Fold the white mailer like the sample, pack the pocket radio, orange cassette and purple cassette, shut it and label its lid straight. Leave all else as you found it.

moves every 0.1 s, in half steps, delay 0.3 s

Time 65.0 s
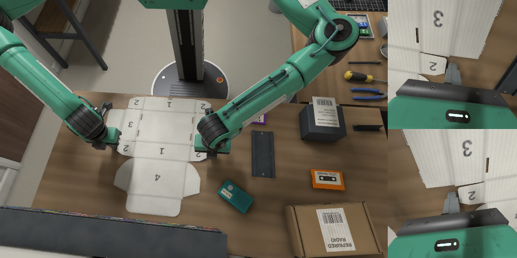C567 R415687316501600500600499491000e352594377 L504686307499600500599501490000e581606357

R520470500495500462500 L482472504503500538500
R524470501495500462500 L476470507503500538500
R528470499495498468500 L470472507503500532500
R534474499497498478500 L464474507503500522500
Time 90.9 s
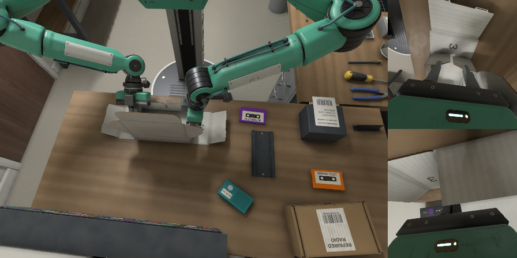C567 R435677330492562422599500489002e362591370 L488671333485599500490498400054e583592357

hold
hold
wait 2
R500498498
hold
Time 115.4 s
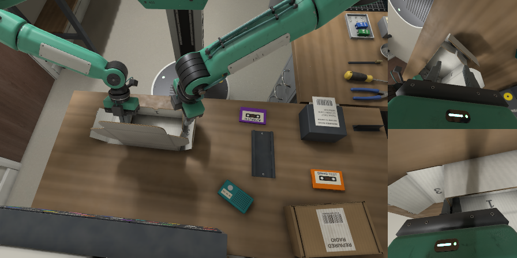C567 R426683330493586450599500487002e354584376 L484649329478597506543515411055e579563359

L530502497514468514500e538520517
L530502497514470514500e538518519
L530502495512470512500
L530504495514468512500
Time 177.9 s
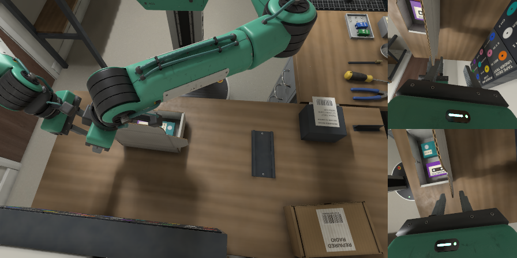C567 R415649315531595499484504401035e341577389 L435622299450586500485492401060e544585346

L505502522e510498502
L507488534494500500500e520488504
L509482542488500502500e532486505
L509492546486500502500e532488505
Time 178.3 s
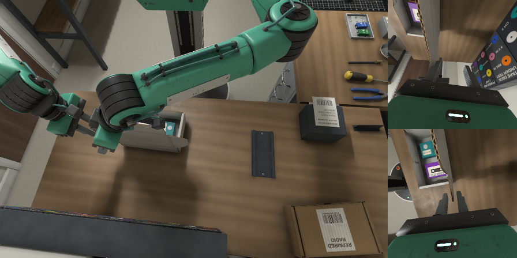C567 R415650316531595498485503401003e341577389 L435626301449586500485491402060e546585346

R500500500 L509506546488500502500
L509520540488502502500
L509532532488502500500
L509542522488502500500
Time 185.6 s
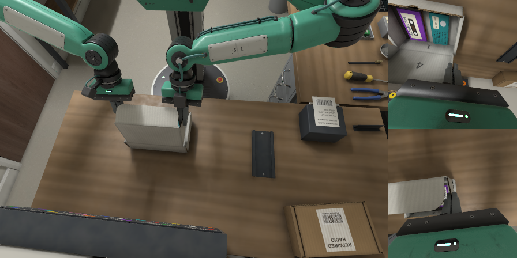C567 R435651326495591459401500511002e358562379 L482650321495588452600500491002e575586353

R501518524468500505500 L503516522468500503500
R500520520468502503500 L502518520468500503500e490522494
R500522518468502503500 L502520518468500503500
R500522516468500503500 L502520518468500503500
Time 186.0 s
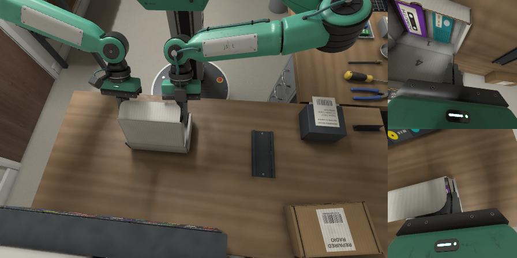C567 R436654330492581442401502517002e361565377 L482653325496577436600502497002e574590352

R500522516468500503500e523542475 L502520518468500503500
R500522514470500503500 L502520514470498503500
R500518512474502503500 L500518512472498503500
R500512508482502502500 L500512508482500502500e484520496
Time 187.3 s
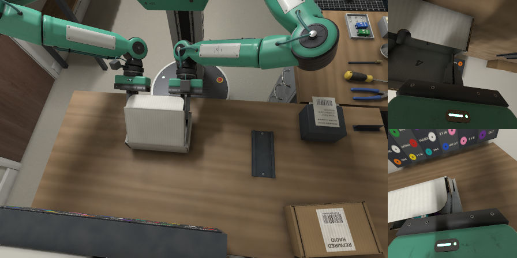C567 R436662335489550414401505516002e368580368 L482661330493544411600505495002e567602350

L500496506
L501484530
L505472550e494496498
L519474538506508494500e522474505
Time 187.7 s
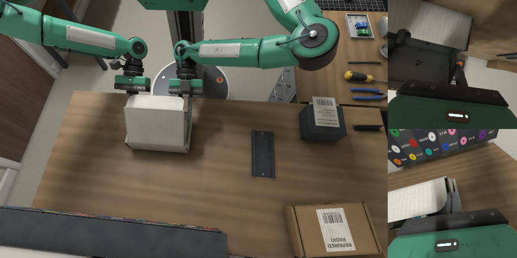C567 R436662335489550414401505516002e368580368 L483661330493544411600505495016e567602350

L534484513512518488500e558452519
Re498498500 L548490499516526486500e591442536
L552490499518530484500e603436548
L544484499518530484500e593436552
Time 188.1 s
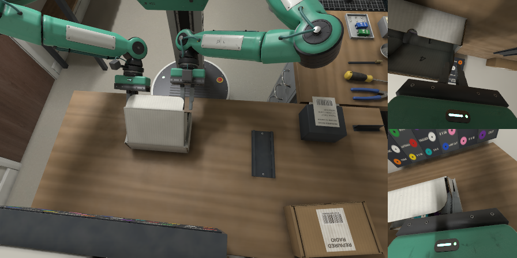C567 R436662335489550414401505515002e368580368 L486656337489548413599501488016e572597352

L530482495518530484500e575438550
L512480492520530484500e549434541
L500478490520530482500e525432529
L490476488518530482500e508432520
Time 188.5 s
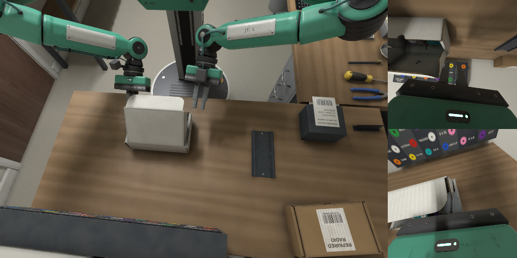C567 R436662335489550414401505516002e368580369 L495654336477561424594492466016e591584362

L488476488518530484500
L488476488520530484500e498442516
L490474488520532482500e498460514
L490474490518532482500e494462510
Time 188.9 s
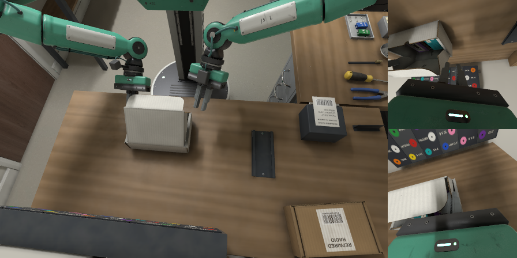C567 R436662335489550414401505516002e368580368 L494649334471574439582487445016e595569368

L488476490518530484500
L486478492518530484500
L484480494520532482540
L480484498520532482540
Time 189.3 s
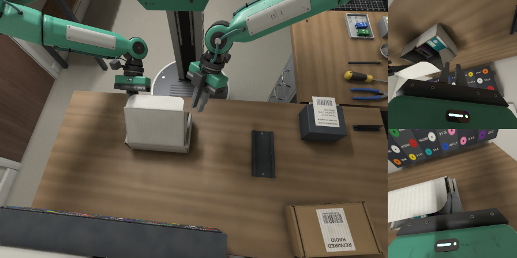C567 R436662335489550414401505516002e368580368 L492644330469586459563487424016e593560370

L474488501518530482540
L466494505518530484520
L460498509520532484500
L456502513520532484500
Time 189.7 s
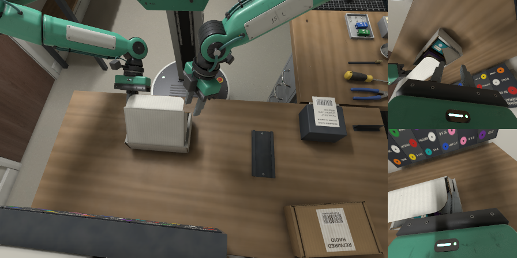C567 R436662335489550414401505516002e368580368 L488641329473593476545490411059e585554368

L452506513518530484500
L452506513518530482500e423510464
L452506513518532482500e419510466
L452504513518532484500
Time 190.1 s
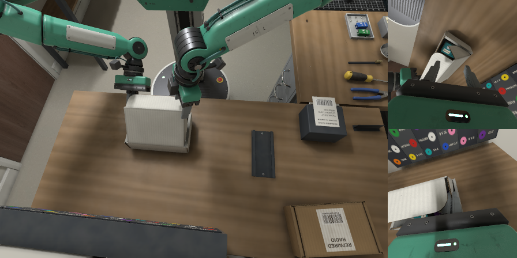C567 R436662335489550414401505516002e368580368 L479642331481598495523499403061e573556360

L454506513518530484500
L460512511514526486500
L468520511512520488500
L482530506508512492500
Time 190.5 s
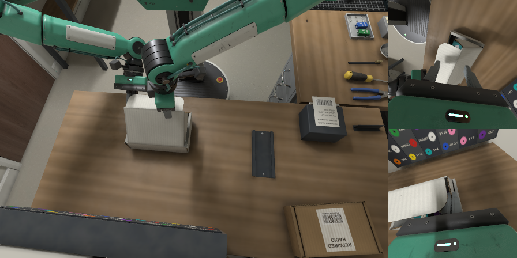C567 R436662335489550414401505516002e369580368 L469643333495599511500511401061e556558354

L494534502e478520491
L500522502
L502506502
hold
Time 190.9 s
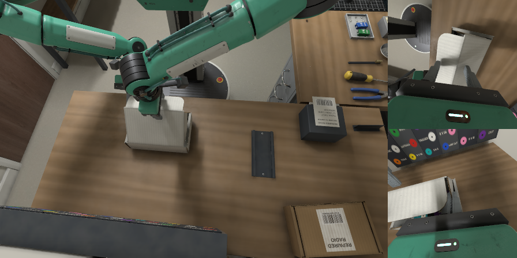C567 R436662335489550414401505515002e369580368 L464649335502598518491518402061e547563350

hold
R500498502500500500514
hold
hold
hold
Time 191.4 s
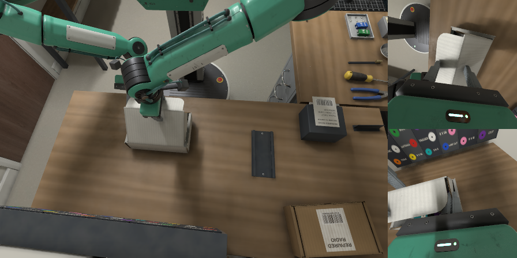C567 R436662335489550414401505516004e369580368 L464650335502598517491518402061e547563350

R502490516
R505474540
R487470548502498500500e484478512
R453480533504498500500e449472533
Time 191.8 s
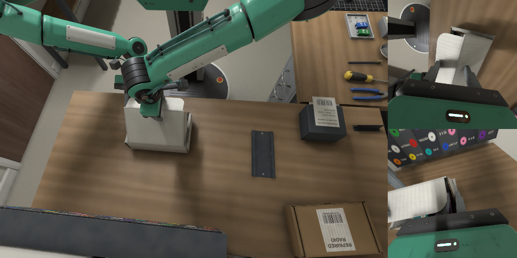C567 R436662335489550414401505516016e368580368 L464650335502598517491518402061e547563350

R424490514510500498500e411474560
R408496502516500498500e374500591
R418498490522500497500e374510599
R443502475530498497500e414506580
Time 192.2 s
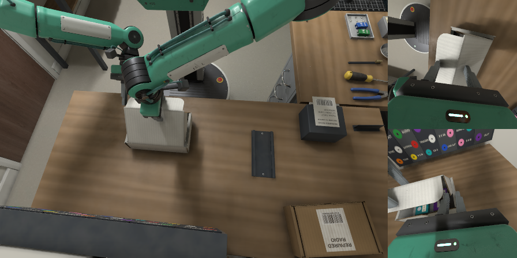C567 R430658343490552415401505515016e358575375 L464650334502598517491518402061e547563350

R469500463536498497500e449496553
R483500458538498497500e475486531
R485502460538498495500
R485500460536498495500e498488506
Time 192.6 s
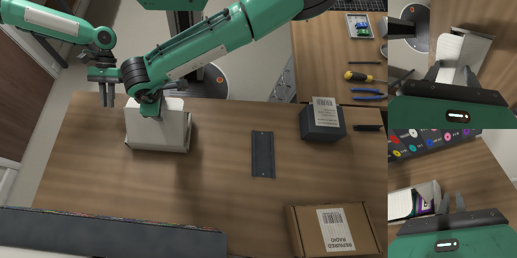C567 R415658339491567427401504515016e338576392 L464650335502598517491517402061e547563350

R485500462538498497500e504498496
R485502464538498497500
R491500464538498495500
R495498464536498495500
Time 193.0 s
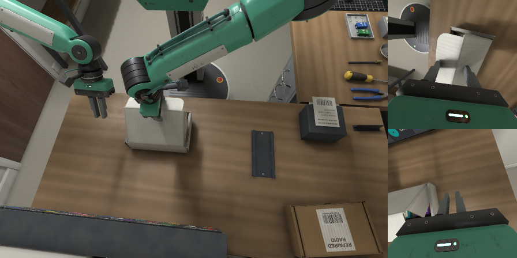C567 R411659330494585448401502515016e337573394 L464650334502598517491518402061e547563350

R501498466536498497540
R509502468538498497540
R519502470538498497540
R527500471538498497540
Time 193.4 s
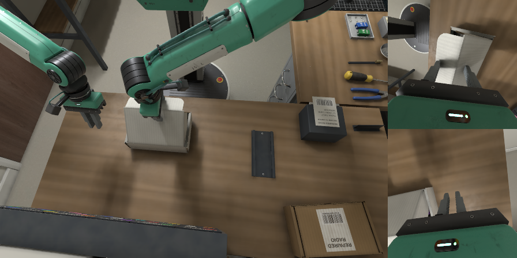C567 R409659321498596473401501514016e342572389 L464650334502598517491518402061e547563350

R539500473536498495531
R547502473536498495500
R553502473536498497500
R557502475536498497500
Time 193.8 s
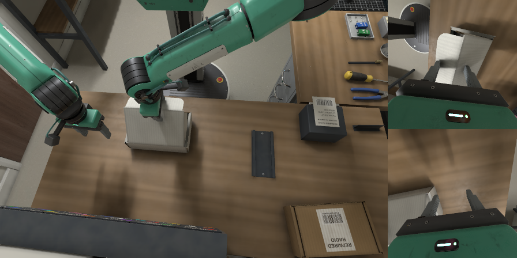C567 R413660314500600501401500513089e354575378 L464650334502598517491518402061e547563350

R567508476536498497500
R578516478534498497500
R586528484526498497500
R590540494514500498500
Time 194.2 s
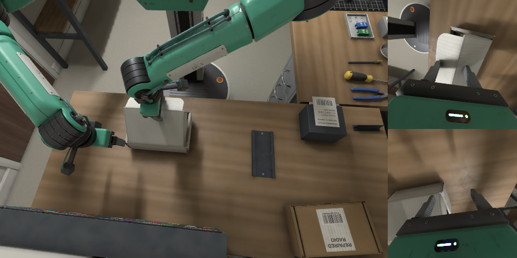C567 R425661308503596529401500511090e374583365 L464650334502598517491518402061e547563350

R582544502504500500500 L500502502492502500491
R562538507 L496506502478502503500
R540530509 L492510502468500503500
R518522516 L492512500466498503500
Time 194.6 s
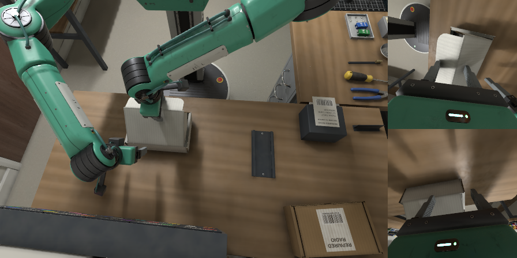C567 R443668306505590544401500510090e395594359 L464650334502599517491517402060e547563351

R504512514 L494510498470500503492e486472510
R500504508e504500500 L496508498474500503500
L498508500478500503500
L500508500480500502500
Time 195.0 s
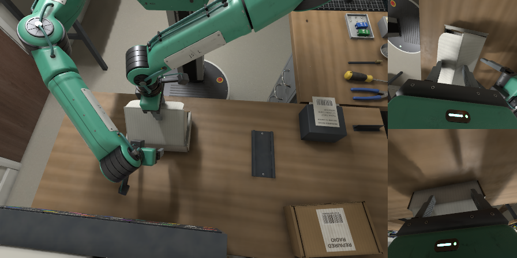C567 R451674308504590544400500510090e398597358 L463652334500600492491492401045e546556353

L500510498476500503494
L500512496468500503500
L500512496466500503490
L500512498472500503494
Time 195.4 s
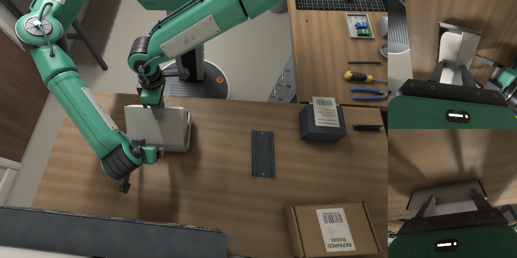C567 R451674308504590544400500510090e399596358 L463654334498598479491479403040e543552355

L500508498480500502500
L500504498488500500500
L500502498494500500497
hold
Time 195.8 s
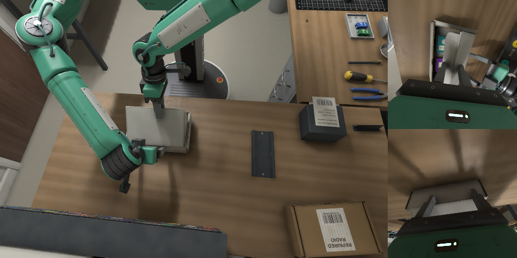C567 R451674308504590544400500510090e399596358 L463656333496591458492458410034e538549356

hold
hold
hold
hold
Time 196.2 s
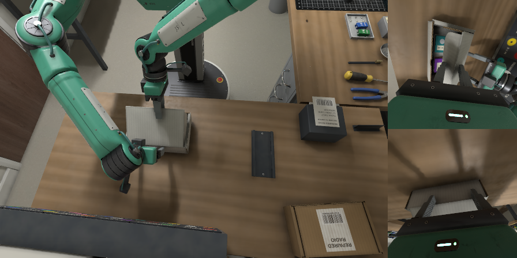C567 R451674308504590544400500510090e399596358 L463656333495589455491454411032e538549356

L500512502490498500500
L498524506478498501500e466512493
L498528508480500500500e464518493
L498524510488500502500e478516493
L500518510504500500500e498516492
L500516510518500498500
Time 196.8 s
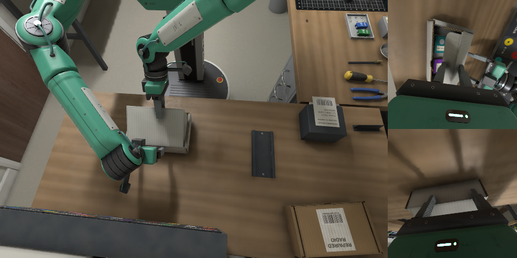C567 R451674308504590543400500510090e399596358 L463659334495584446492446416032e533550355

L502512512530500497500e536526487
L502512514536500497500e546538483
L504512516538498497500e540538485
R498494502 L502514518540498497500
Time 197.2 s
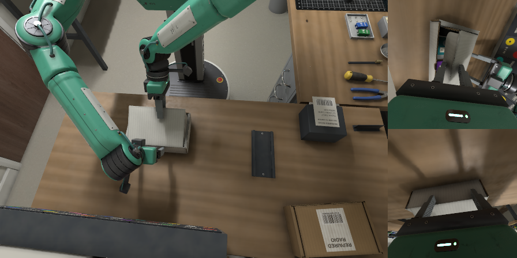C567 R451674308504590544400500510090e399596358 L463663336496587451491450414032e535553354

R492470494 L502516518540500497500
R484444488 L502516518538500497500
R470432491 L502516516534500497500
R458434497 L500518514528500497500
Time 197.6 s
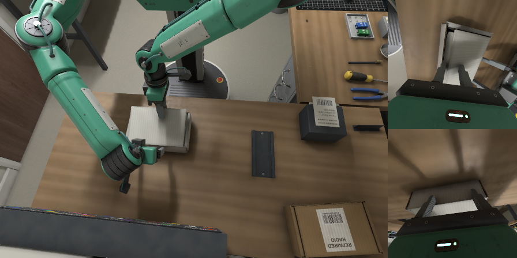C567 R451674308504590544400500510090e398595358 L463665339498597476491476403032e541560351

R458450503 L500518510516500498500
R468466505 L500514506
R482480504 L500508504502500500503
R494488504 L502506502e496504498
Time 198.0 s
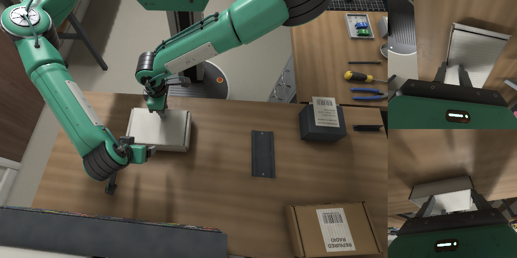C567 R444660305504590543401500510090e392588360 L463669341500600497491497400031e544567349

R498496502
hold
hold
hold
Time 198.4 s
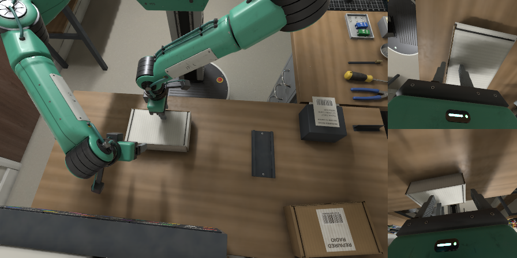C567 R440657306504590544400500510090e390586360 L463670342500600498490498400034e543567349

hold
hold
R496466506 L508460500498500500522
R484440510496500500500 L522426495496500500500
R455454525486500500500 L556428489490500500500e563454523
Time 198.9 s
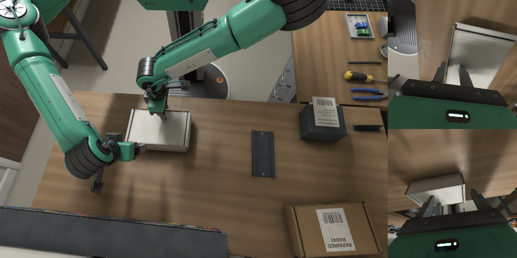C567 R440657306504590544400500510090e390586360 L463671342500600498490498400034e543567349

R427492540478500503500 L586454484484500502500e583460528
R411520546474500503500 L604472480480500502500e595468534
R409530544472500503460 L607480477480500502500e601480538
R411534542474500503460 L609482477480500500500e617512537
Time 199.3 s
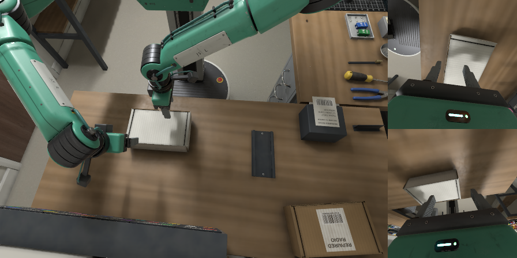C567 R431650310503593535400500510090e376578365 L474658339499600491490491401056e556558354

R417530540476500503460 L609482477480500500500e621530541
R433526536480500502469 L610484479480500500500e621544547
R449518527484500500500 L610484481480500502500e619544559
R472510517 L612486485478500503500e620554571
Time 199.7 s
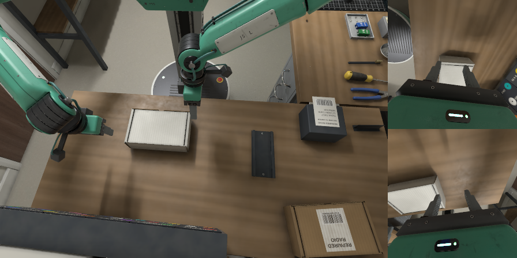C567 R412657319501599517400500510042e353576379 L497654334497597476490476403056e580558363

R490502506498500500500 L612488489478500501500e614558581
L612490495478500501500e610568593
L612490501478500503500e601566608
L610492507478500503500e589562618
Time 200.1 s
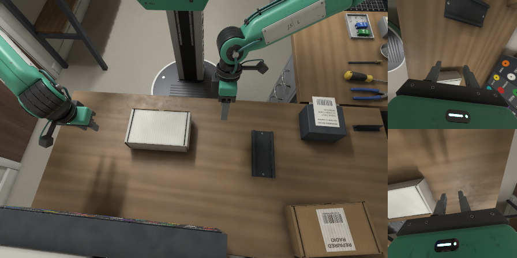C567 R405660322501600509400501510030e345576385 L521651330495592461491461408056e607569379

L608494509478500503500e579572628
R500498502 L608494513478500501500
L610496519478500501500
L607498525480500502500
